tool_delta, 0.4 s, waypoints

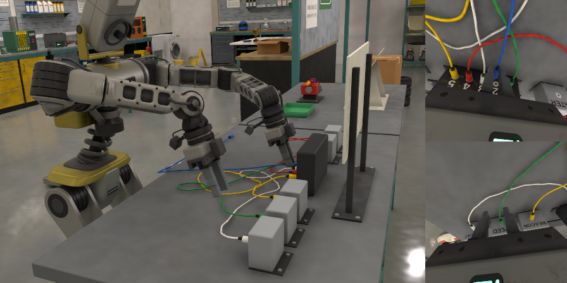R -1 395 938, 31 94 -15, 42 0 91, 31. L 214 442 1230, 31 94 -14, 42 0 91, 12. Base. Camera 491, -1 29 96, 100 4 0

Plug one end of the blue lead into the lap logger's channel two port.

R499499500500500500500 L496507501500500499488 B500500500
